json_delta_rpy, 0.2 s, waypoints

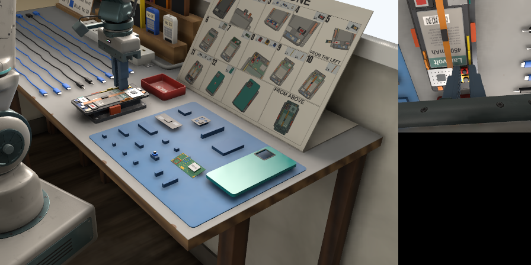R 431 31 42, 0 0 -100, 31 95 0, 12. Camera -329 -668 509, 73 46 -50, 55 -84 3

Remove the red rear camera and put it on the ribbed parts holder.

{"arm": {"position": {"x": 0.1, "y": 0.1, "z": -1.8}}}
